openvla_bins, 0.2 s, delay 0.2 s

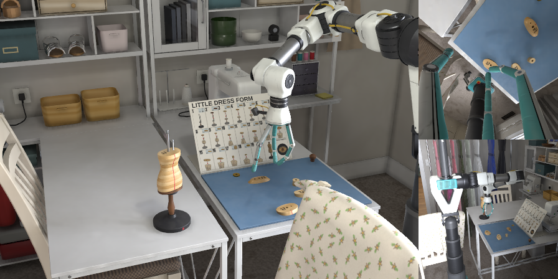R 228 75 1709, 1 92 39, 82 -23 52, 64, tips 0 -98 199, 7 4 200, -8 4 199. Base. Camera 1698, -1 -92 -39

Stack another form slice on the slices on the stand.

148 158 145 127 130 129 92 128 128 128 128 128 128 128 128 128 128 128 128
